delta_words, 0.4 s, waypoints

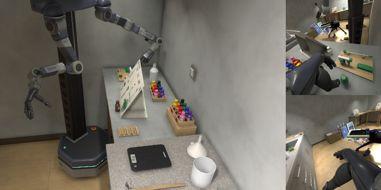R -513 826 1080, 65 64 -41, -53 0 -85, 96, tips 15 -12 123, 21 106 124, 4 106 125, -13 107 122, -28 104 102. L 51 929 1995, -31 94 17, 52 1 86, 40, tips 15 -20 124, 24 -75 126, 7 -75 126, -10 -40 66, -21 -39 59. Base. Camera 1067, 3 54 84, 100 -6 0

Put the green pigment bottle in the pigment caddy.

R right 0 tipaway 0t500500500 L down 3 away 9 cw 1 tipright 1t500500500i500500500m500500500r500500500l500500500 B500500500
